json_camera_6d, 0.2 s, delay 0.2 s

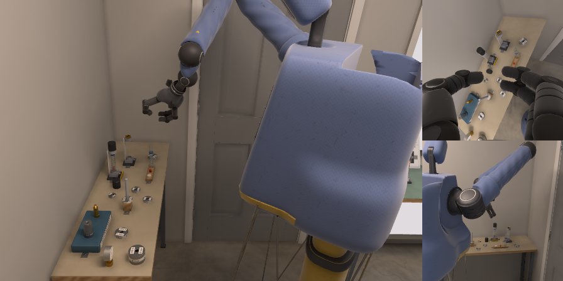R -244 -107 1403, -59 52 62, 80 23 56, 32, tips 0 -29 159, 15 26 160, -15 26 160. Base. Camera 913, 6 -89 -44
{"arm": {"position": [-0.244, -0.107, 1.403], "rotation": [-0.149, -0.825, 0.545, 0.795, 0.228, 0.562], "gripper": 0.032, "thumb": [0.000, -0.029, 0.159], "index": [0.015, 0.026, 0.160], "middle": [-0.015, 0.026, 0.160]}, "base": [0.000, 0.000, 0.000]}

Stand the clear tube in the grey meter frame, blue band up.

{"arm": {"position": [-0.226, -0.078, 1.495], "rotation": [-0.048, -0.759, 0.650, 0.846, 0.315, 0.430], "gripper": 0.032, "thumb": [0.000, -0.028, 0.159], "index": [0.015, 0.026, 0.161], "middle": [-0.015, 0.026, 0.161]}, "base": [0.000, 0.000, 0.000]}
